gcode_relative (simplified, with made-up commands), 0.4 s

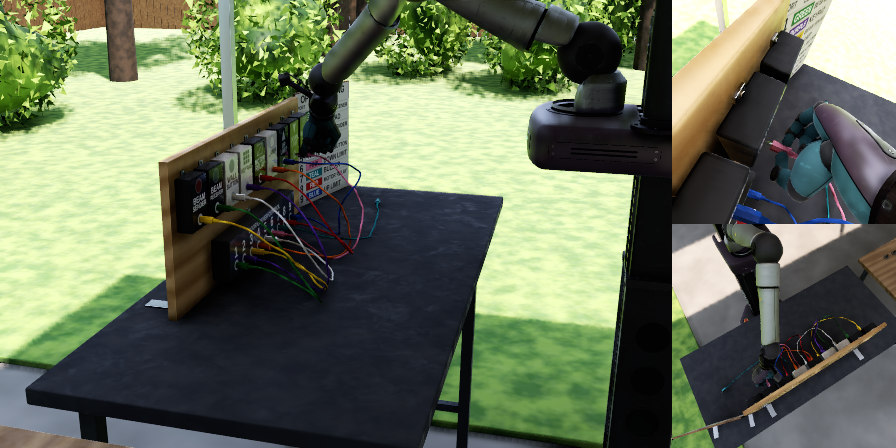R 688 -231 173, 32 12 -94, -3 -99 -14, 1, tips 19 34 106, 19 56 108, 6 45 62, -10 43 56, -22 42 51. Base. Camera 82 1642 645, 26 -92 -31, -96 -27 0

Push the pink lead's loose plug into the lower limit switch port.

G91 G1 X6.1 Y-0.2 Z0.6 A0.0 B0.0 C0.0 S0.0
M100 (thumb) 0.1 1.2 -0.5
